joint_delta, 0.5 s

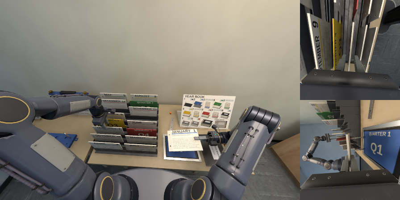R joints 31 54 -26 91 48 98 103, 367 -291 932, 0 97 -22, 0 -22 -97, 5. L joints 15 17 2 110 -26 51 -87, 400 321 1003, 0 0 -100, -100 0 0, 26. Torso joints 578. Base. Camera 54 4 1595, 71 4 -70, 5 -100 0

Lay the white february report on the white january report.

R504515504490504498497495 L504518495507492474506500 B500500500
